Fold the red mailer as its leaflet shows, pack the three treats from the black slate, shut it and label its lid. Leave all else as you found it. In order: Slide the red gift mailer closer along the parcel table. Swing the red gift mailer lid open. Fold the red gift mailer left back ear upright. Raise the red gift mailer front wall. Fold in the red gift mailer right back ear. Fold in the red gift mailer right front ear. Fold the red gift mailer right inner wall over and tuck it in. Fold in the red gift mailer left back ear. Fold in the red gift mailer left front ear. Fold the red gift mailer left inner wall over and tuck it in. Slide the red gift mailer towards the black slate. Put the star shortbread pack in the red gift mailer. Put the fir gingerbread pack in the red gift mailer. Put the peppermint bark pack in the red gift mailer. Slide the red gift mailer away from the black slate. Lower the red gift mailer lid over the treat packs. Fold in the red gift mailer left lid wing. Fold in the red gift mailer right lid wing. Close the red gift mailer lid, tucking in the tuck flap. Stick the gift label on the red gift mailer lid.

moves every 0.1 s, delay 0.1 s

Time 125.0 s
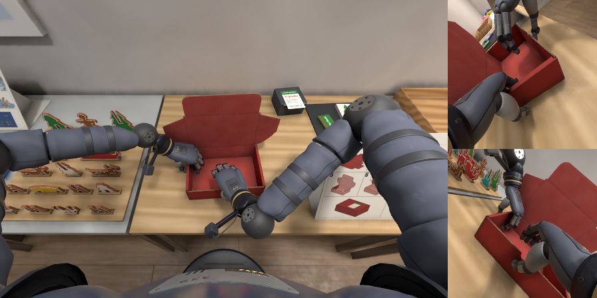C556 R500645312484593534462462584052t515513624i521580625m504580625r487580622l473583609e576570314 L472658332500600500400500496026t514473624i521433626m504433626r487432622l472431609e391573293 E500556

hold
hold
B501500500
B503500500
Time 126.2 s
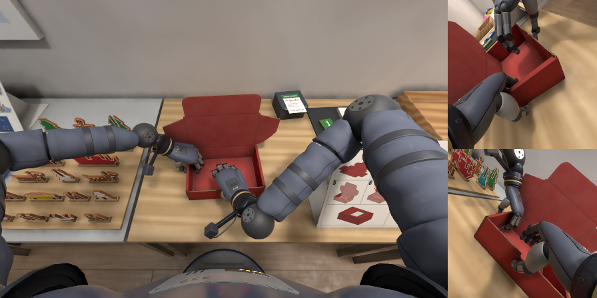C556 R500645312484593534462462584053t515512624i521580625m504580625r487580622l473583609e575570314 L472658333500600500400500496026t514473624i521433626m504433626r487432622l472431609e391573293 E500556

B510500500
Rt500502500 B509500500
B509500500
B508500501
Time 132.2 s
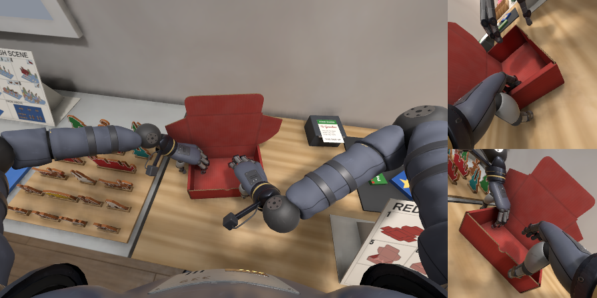C556 R516637314489595529469469590096t515491624i521601625m504602626r487601622l473600604e600570304 L474657332500600500400500495054t515487624i521419625m504419625r487419622l472416609e391573295 E500556

R543495517490516498500e531479480 L498468500
R542496515492517499500e526484480 L500467500
R542498513493518499500e522488481 L501468500
R541499512494518500500e520491480 L499470499500499499500
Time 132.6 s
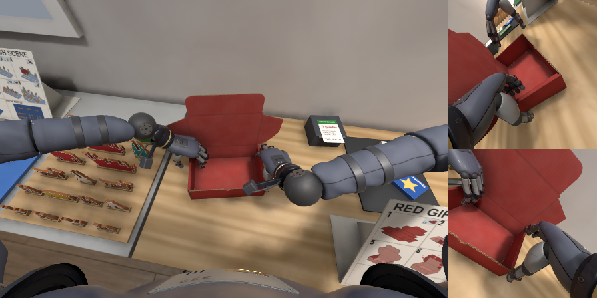C556 R536635320497599515490485598096t515488623i521605625m504606625r487607622l472604602e615562295 L474645332500600500400500495055t515488624i521419625m504418625r487418622l472416609e389566294 E500556

R539500512494518500500e518490482 L492479497501497493500
R538500512495518500500e515491483 L485488494502495486500
R535499511496519499500 L481493493503493483500
R533498510497519500500 L480494493503492482500
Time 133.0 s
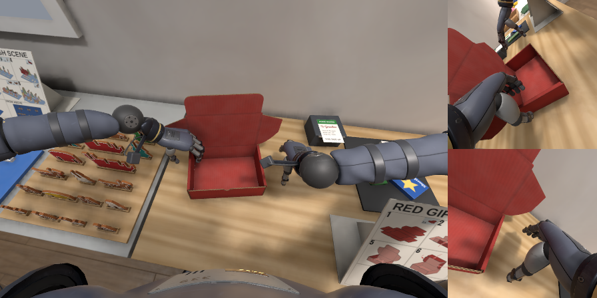C556 R553635325500600506517494598096t515488623i521605625m504606625r487607622l472604602e623558286 L471635330510599502401510491055t515488624i521418625m504418625r487418622l472416609e382564286 E500556

R530498510498519500500 L481495493503493482500
R528498511499519500500 L482495493503493482500
R525499510499519500500 L482495493503493483500
R524498510499519500500e501497499 L482495493503493483500
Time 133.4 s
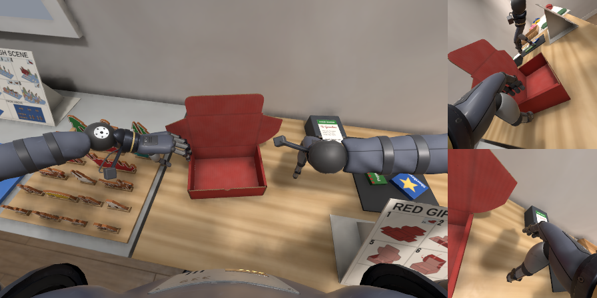C556 R566634329501600503544497590096t515488623i521605625m504606625r487607622l472604602e626557282 L465633328535593509409537482055t515488624i521418625m504418625r487418622l472416609e373569270 E500556

R524498510500519500500e500497500 L482495492504491483500
R525497510500519500500e501496499 L482493490504490484500
R525498509500519500500 L483491488504488486500
R525498510500519500500 L484489486504487487500
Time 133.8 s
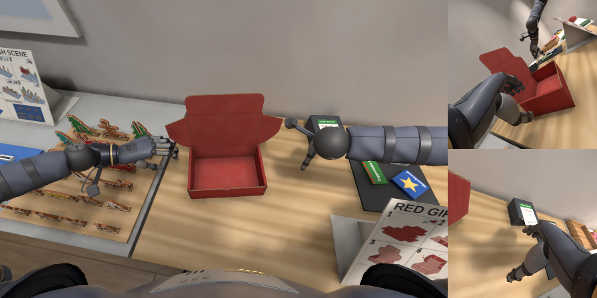C556 R577633333501600502568498574096t515488623i521605625m504606625r487607622l472604602e627555281 L458629325555581519423558474055t515488624i521418625m504418625r487418622l472416609e368572255 E500556

R525498510499519500500 L484488485504486488500
R525498510499519500500 L484487486504485489500
R524498509500519500500 L485488487504484490500
R524498508500519500500 L487488489505484491500
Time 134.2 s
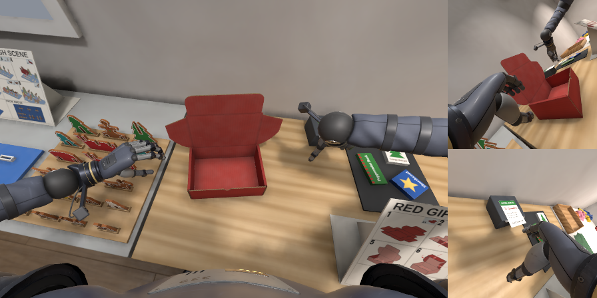C556 R588632338500600501586499551096t515488623i521605625m504606625r487607622l472604602e627555281 L451623319563569536442572463055t515488624i521418625m504418625r487418622l472416609e365566243 E500556

R526499505500519500500 L488489494505483493500
R529501500499519500500e503498496 L489491498505482495500
R533502493500519500500e505498492 L491492500505482497500
R535503488500519500500 L492493501505481499500
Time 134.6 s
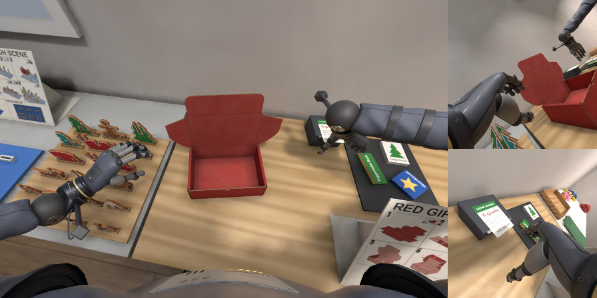C556 R599632340500600500597500525096t515488623i521605625m504606625r487607622l472604602e628556280 L445618317558559556460581456055t515488624i521418625m504418625r487418622l472416609e364559239 E500556

R537505484500519500500 L493493501505481499500
R538505483500519500500 L494493501504481499500
R537505483500519500500 L495494501504481499500
R537505483500519500500 L496494501505483499500
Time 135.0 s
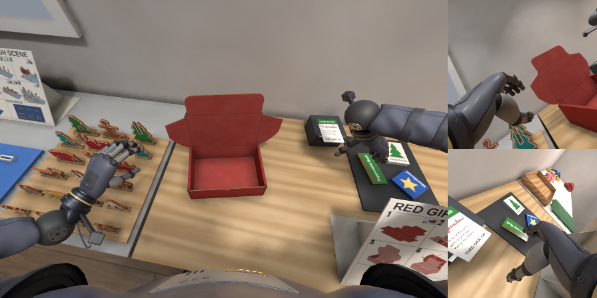C556 R614634334500600500600500497096t515488623i521605625m504606625r487607622l472604602e632556273 L441615318541554574475584453055t515488624i521418625m504418625r487418622l472416609e364559238 E500556

R537506483500519499500 L497496501503489499500
R537505483500519500500
R537505483500519500500e505499488
R537506483500520500500e504498490
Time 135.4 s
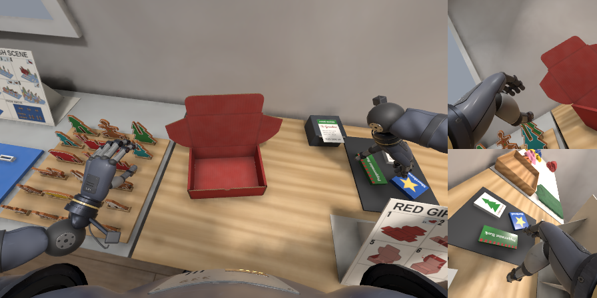C556 R630636326500600500595500468096t515488623i521605625m504606625r487607622l472604602e635556266 L439613319528550582484586452055t515488624i521418625m504418625r487418622l472416609e364564237 E500556

R536505484500519500500e503500492
R536505484500519500500e503499492
R536508486500519499500
R535511490500519499500
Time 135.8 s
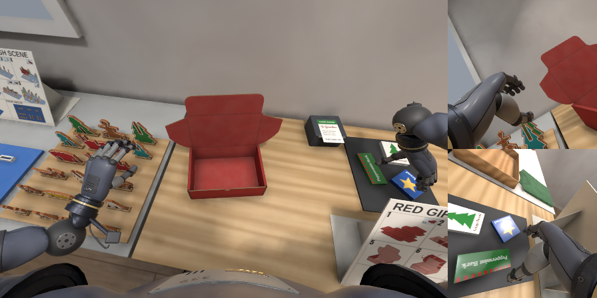C556 R646639319499600500582501442096t515488623i521605625m504606625r487607622l472604602e637556262 L439613319529550582484586452055t515488624i521418625m504418625r487418622l472416609e364564237 E500555

R532516496499519500500
R529519502500519500500
R528522506500519500500
R526522506500518500500
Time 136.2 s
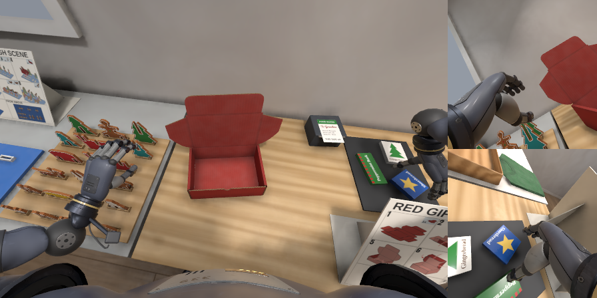C556 R660645317500600500562500421096t515488623i521605625m504606625r487607622l472604602e635559267 L439613319529550582484587453055t515488624i521418625m504418625r487418622l472416609e364564238 E500556

R516514504500511499500
hold
R501499499
hold
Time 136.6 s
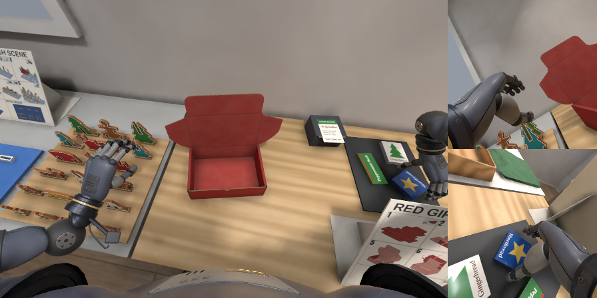C556 R667651318500600500548500412096t515488623i521605625m504606625r487607622l472604602e630565275 L439613319529550582484586452055t515488624i521418625m504418625r487418622l472416609e364564237 E500555

hold
hold
R500500501
R500499501
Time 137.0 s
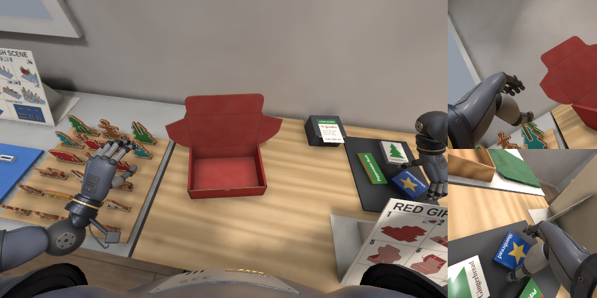C556 R667651318500600500548500412096t515488623i521605625m504606625r487607622l472604602e630565275 L439613319529550582484586453055t515488624i521418625m504418625r487418622l472416609e364564237 E500556

hold
hold
hold
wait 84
R500512500t500504502i500498501m500498500r500499500l500499501
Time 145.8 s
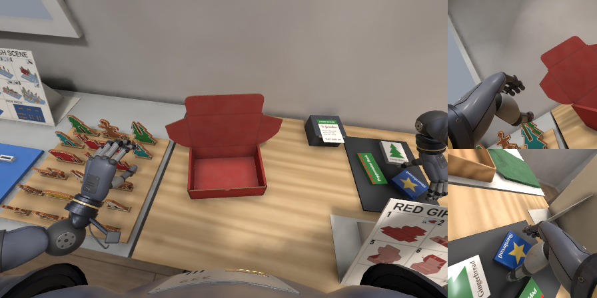C556 R667651318500600500548500412096t515488623i521605625m504606625r487607622l472604602e630565275 L439613319529550582484586453055t515488624i521418625m504418625r487418622l472416609e364564237 E500556

R499522500t500511502i500495501m500495500r500495500l500497502
R499518500t500509501
Rt500505500i500495500m500495500r500496500l500497501
Rt499500500i500496500m500495500r500496500l500497502
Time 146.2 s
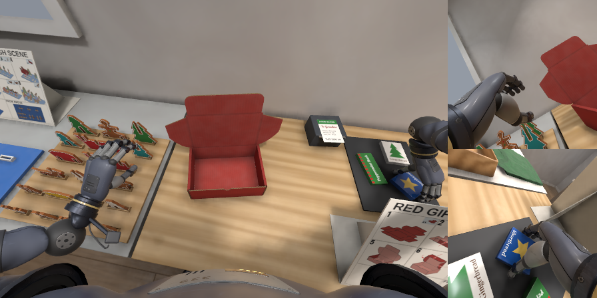C556 R667657318500600500548500412091t515495624i521600626m504602625r487602622l472602604e628569277 L439613319529550582484586452055t515488624i521418625m504418625r487418622l472416609e364564237 E500556

Rt500496500i500498500m500495500r500496500l500495502
Ri500502500m500495500r500496500l500495502
Rm500495500r500496500l500499501
Rm500495500r500496500l500495502
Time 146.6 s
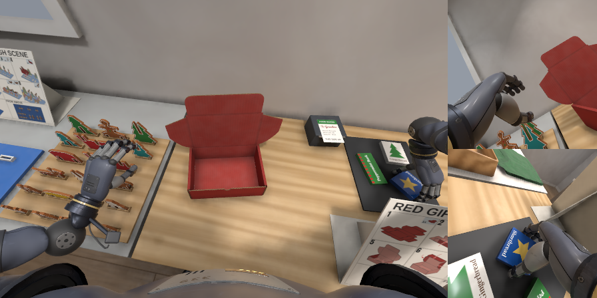C556 R667657318500600500548500412089t515493624i521598626m504596625r487597622l472595607e628569277 L439613319529550582484587453055t515488624i521418625m504418625r487418622l472416609e364564238 E500556

Rm500495500r500496500l500489502
Rm500495500r500496500l500494502
Rm500495500r500496500l500496500
Rt500506501i500498500m501500500r500498500l500506499
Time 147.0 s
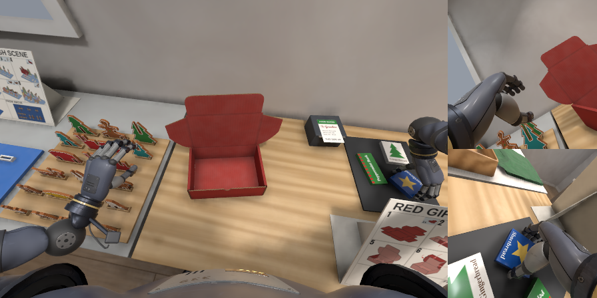C556 R667657318500600500548500412089t515491624i521600625m504591625r487592622l472586610e628569277 L439613319529550582484587453055t515488624i521418625m504418625r487418622l472416609e364564237 E500556

Rt500511502i500496501
Rt500515503i500494502m500498500
Rt499512502i500496501m500495500r500498500
Rt499509501i500497500
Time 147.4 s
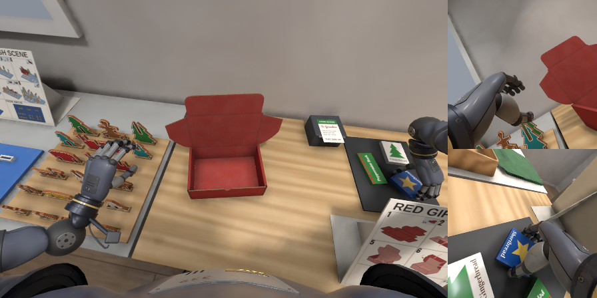C556 R667657318500600500548500412083t516496625i521596626m504592625r487592622l472591609e628569277 L439613319529550582484586453055t515488624i521418625m504418625r487418622l472416609e364564237 E500556

Rm500493499
hold
Rt498509501
R500498500i500499500r501497500
R498486500500499500500
R496474499500497500500
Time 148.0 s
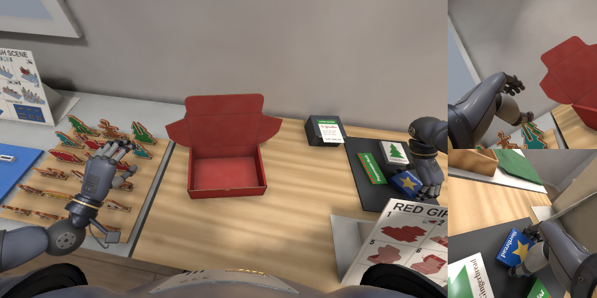C556 R667656318500600500548500412081t515497625i521593626m504592625r487591622l473591609e628569277 L439613319529550582484586452055t515488624i521418625m504418625r487418622l472416609e364564237 E500556

R489472497500492500500
R481476496500487500500
R476480496500483500500
R474481495500482500500e511484478
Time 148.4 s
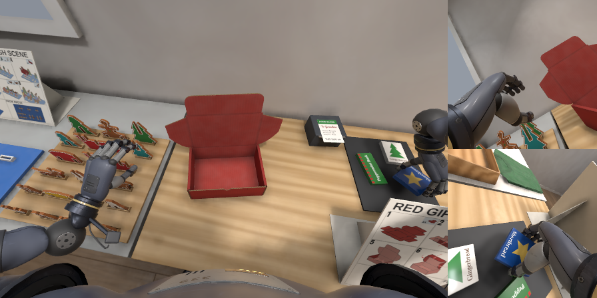C556 R661645317501600500560500420081t515497625i521593626m504592625r488591622l473591609e633561269 L439613319529550582484587453055t515488624i521418625m504418625r487418622l472416609e364564238 E500556

R473482495500481501500
R473483497500481501500
R471485502500481500500
R468488508500481500500
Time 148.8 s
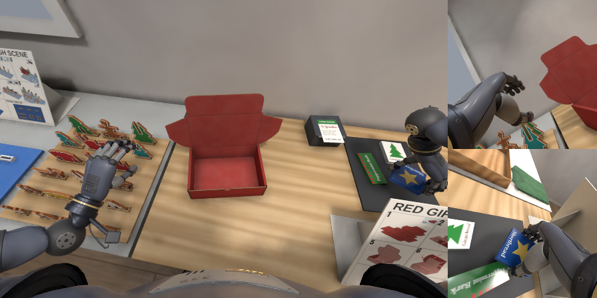C556 R650638316500600500580500440081t515497625i521593626m504592625r488591622l473591609e637556260 L439613319529550582484587453055t515488624i521418625m504418625r487418622l472416609e364564238 E500556

R464492514499481500500
R461495518499481500500
R460496521500481501500
R460495521500481501500
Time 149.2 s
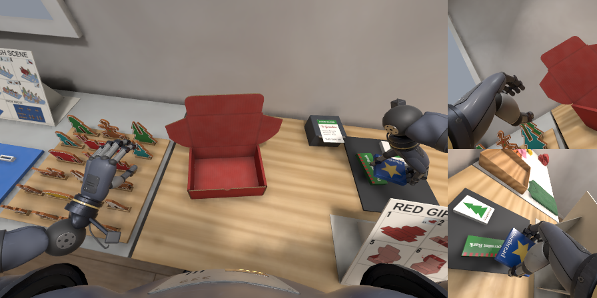C556 R634635322501600500594499465081t515497625i521593626m504592625r488591622l473591609e637555261 L439613319529550582484586452055t515488624i521418625m504418625r487418622l472416609e364564237 E500556

R460495520500481500500e492496521
R461495520500481500500e491497521
R461495521500481501500t497508501e490499521
R460496521500481501500
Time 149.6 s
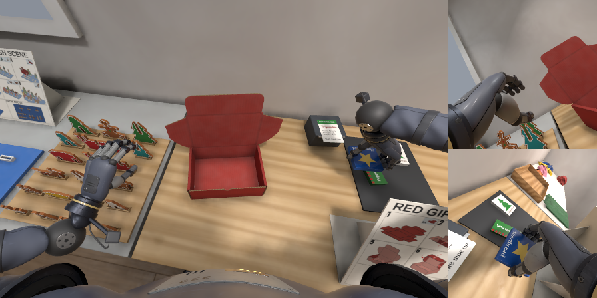C556 R617633331500600500600500493081t515497625i521593626m504592625r488591622l473591609e634555270 L439613319529550582484586453055t515488624i521418625m504418625r487418622l472416609e364564237 E500556

R461496521501481500500
R462496518501481500500
R464497512500481500500
R467498506500481500500e493499511
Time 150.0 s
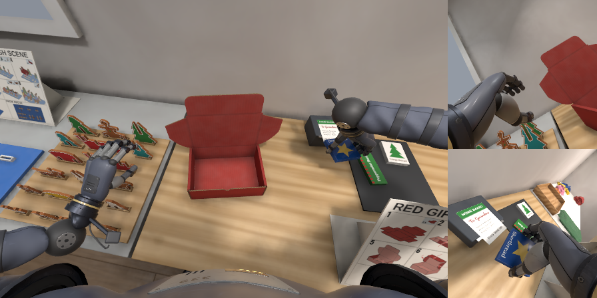C556 R601631340500600500598500522081t514496625i521593626m504591625r488591622l473591609e629555279 L439613319529550582484586452055t515488624i521418625m504418625r487418622l472416609e364564237 E500556

R470499498500481500500t500508501m500494500r500497500e496498506
R473500492500481501500e499498501
R475501488500481501500t500509501i500499500l500499500e500499499
R475501488500482500500
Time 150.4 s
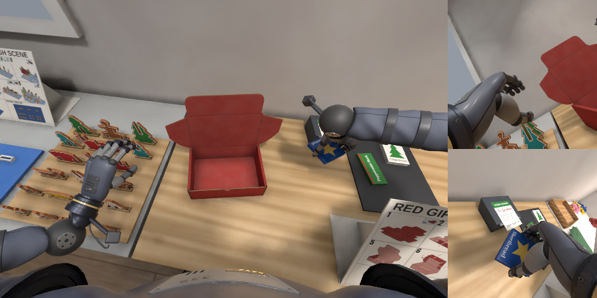C556 R588631338500600500587500548081t515496625i521593626m504591625r487591622l473591609e627555282 L439613319529550582484586453055t515488624i521418625m504418625r487418622l472416609e365564237 E500555

R474500489500481500500 L500500500
R474501489500481501500
R474501488500481501500
R474501488500481500500
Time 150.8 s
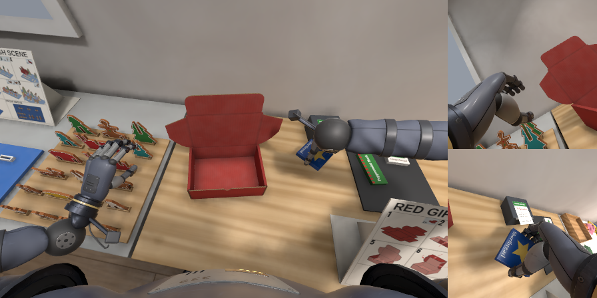C556 R577631333500600500571500571081t515496625i521593626m504591625r487591622l474587610e627555282 L439613319529550582484586452055t515488624i521418625m504418625r487418622l472416609e365564237 E500556

R474501488500481500500e497499504
R473501489500482500500e496499506
R469501491500483500500e493500511
R463501492500484501500e487502517
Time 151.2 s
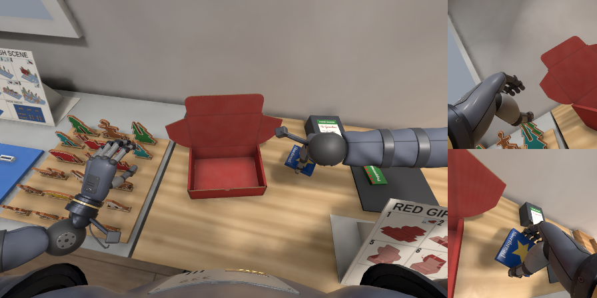C556 R565632329500600500548500588081t515496625i521593626m504591625r487591622l474587610e626555283 L439613319529550582484587453055t515488624i521418625m504418625r487418622l472416609e364564237 E500555

R456501494500486501500e478503526
R450501496500487500500
R446501498500488500500
R445500498500489500500e458506534
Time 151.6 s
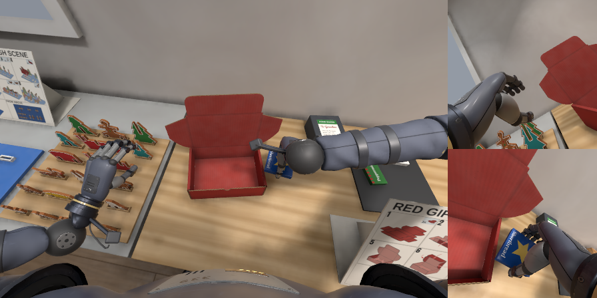C556 R545632326500600500529500596081t515496625i521593626m504591625r487591622l474587610e616557294 L439613319529550582484586452055t515488624i521418625m504418625r487418622l472416609e364564237 E500556

R444500498500489500500e455505532
R445500498500489500500e454507527
R445501497500489501500e455506523
R445501497500489501500
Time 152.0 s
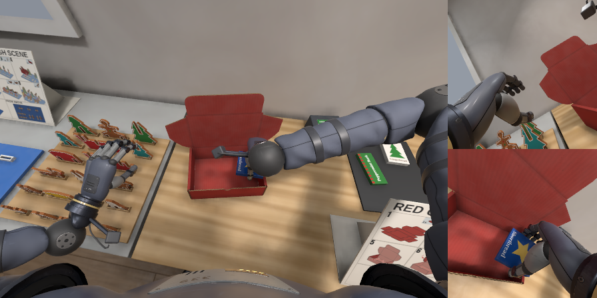C556 R521632326500600500513500599081t515496625i521593626m504591625r487591622l474587610e598560308 L439613319529550582484586452055t515488624i521418625m504418625r487418622l472416609e365564237 E500555

R445501498500489500500
R448504499500490500500e455507512
R458518503500493500500e462512507
R471534506500496501500e471521501
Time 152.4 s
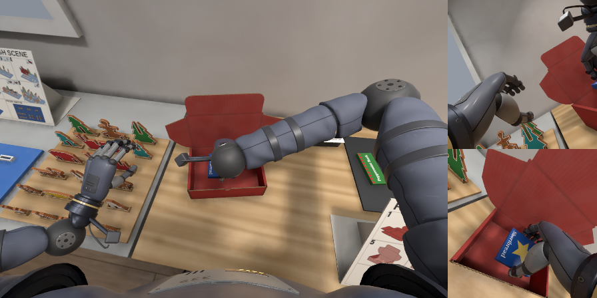C556 R499634325500600500497500600081t515496625i521593626m504591625r487591622l473587610e578563315 L439613319529550582484587453055t515488624i521418625m504418625r487418622l472416609e365564237 E500556

R485544505e482527497
R496547502e490529494
R501540501e494523494
R502528500
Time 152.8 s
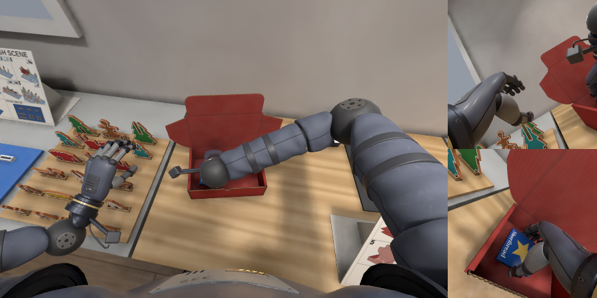C556 R492653327500600500495500600081t515496625i521593626m504591625r487591622l473587610e568573314 L439613319529550582484586452055t515488624i521418625m504418625r487418622l472416609e365564237 E500556

R501514500
hold
R500500500
hold
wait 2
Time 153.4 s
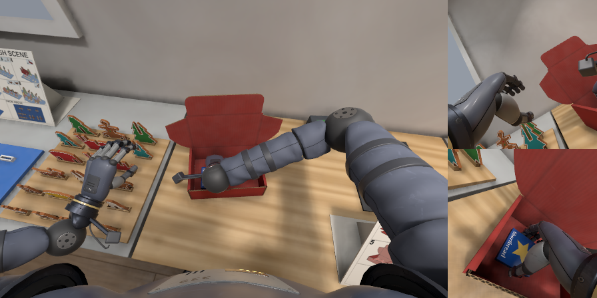C556 R493659327499600500495500600081t515496625i521593626m504591625r487591622l473587610e568578313 L439614319529550582484586452055t515488624i521418625m504418625r487418622l472416609e365564237 E500556

R500499499
hold
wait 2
R500500500t499504501m500497500r500498500l500502500
Rt501500500i500499500m500499500r500499500l500499500
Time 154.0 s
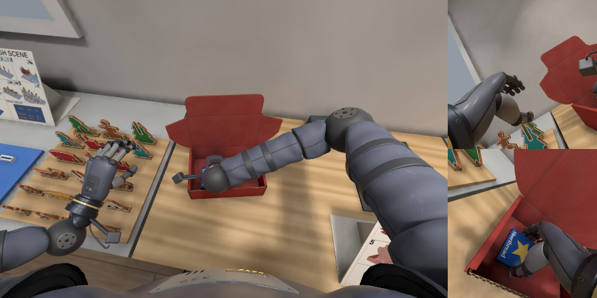C556 R493658327499600500495500600081t515496625i521593626m504591625r487591622l473588610e568578313 L439614319529550582484586453055t515488624i521418625m504418625r487418622l472416609e365564237 E500556

Rt500499500i500502500m500502500r500502500l500501500
Rt500498500i500504500m500503500r500503500
Rt499497500i500505500m500504500r500505500l500504499
Ri500502500m500503500l500503499
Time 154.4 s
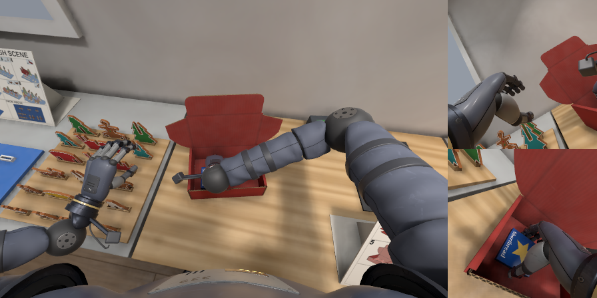C556 R492659327499600500495500600087t515493624i521596626m504594625r487594622l473589609e568578313 L439614319529550582484586453055t515488624i521418625m504418625r487418622l472416609e365564237 E500556

Rt500500501i500502500m500507500r500507500l499509496
Ri500502500r500506500l499509496
Ri500503499
Rl499506497
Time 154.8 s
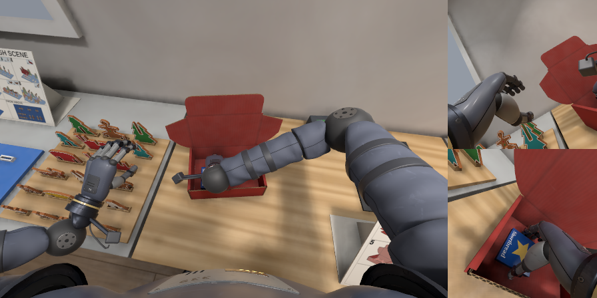C556 R492658327499600500495500600093t515492624i521600626m504601625r487601622l473596606e568578313 L439614319529550582484586453055t515488624i521418625m504418625r487418622l472416609e365564237 E500556

R500492500
R500479500
R503467499
R506461498e509475506
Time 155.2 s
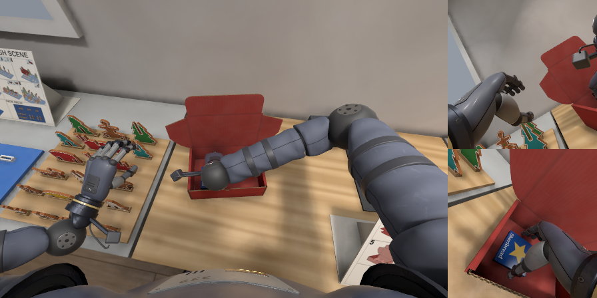C556 R492653327499600500495500600091t515493625i521597627m504601625r487602622l473598605e568576314 L439614319529550582484586453055t515488624i521418625m504418625r487418622l472416609e365564237 E500556

R513461497500500499500
R521465497
R532475498500502500500
R542487500500503500500e540484492
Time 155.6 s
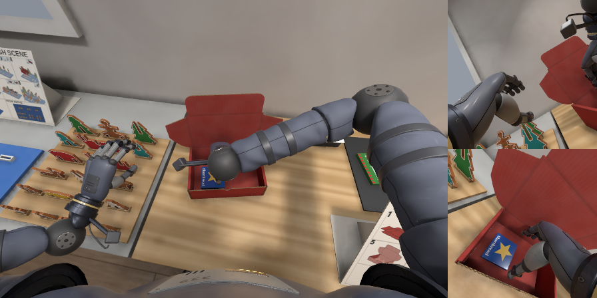C556 R500637326500600500496500600091t515493624i521597627m504601625r487602622l473599605e575566315 L439613319529550582484587453055t515488624i521418625m504418625r487418622l472416609e365564237 E500556

R548495501500503500500
R551498501500503500500
R551498501499504500500e547491478
R550498501499504500500e546488475
